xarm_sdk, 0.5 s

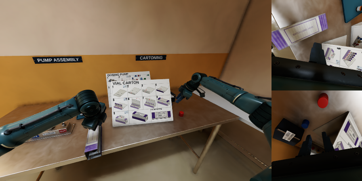R 578 -502 125, 43 16 -89, -73 64 -24, 30. L 511 41 119, 45 -2 -89, 77 -48 41, 0. Base. Camera 117 -28 463, 87 -28 -41, -31 -95 0
right.set_servo_cartesian([578.2, -502.0, 124.9, -165.0, 22.7, -125.0])
right.set_gripper_position(232)
left.set_servo_cartesian([510.9, 40.8, 118.8, 155.5, -11.7, 63.3])
left.set_gripper_position(0)
base.move(0.0, 0.0, 0.0)

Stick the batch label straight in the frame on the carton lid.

right.set_servo_cartesian([634.8, -548.9, 129.6, -119.2, 6.5, -95.0])
left.set_servo_cartesian([537.3, 67.2, 129.3, 178.3, 5.3, 89.6])
base.move(0.0, -0.1, 0.0)
